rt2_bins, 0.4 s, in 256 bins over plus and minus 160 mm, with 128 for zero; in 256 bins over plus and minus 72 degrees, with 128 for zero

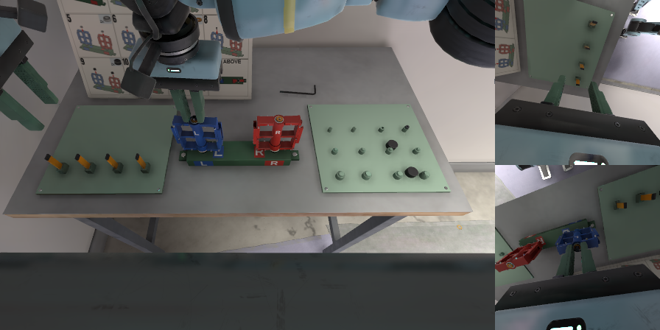R 469 94 132, -1 0 -100, 6 100 0, 14. L 448 324 165, 0 1 -100, -100 0 0, 45. Base. Head 0 60. Camera 189 0 443, 50 0 -87, 0 -100 0

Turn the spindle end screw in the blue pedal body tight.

0 128 128 128 129 128 207 223 128 128 128 128 128 128 151 128 128 128 128 128
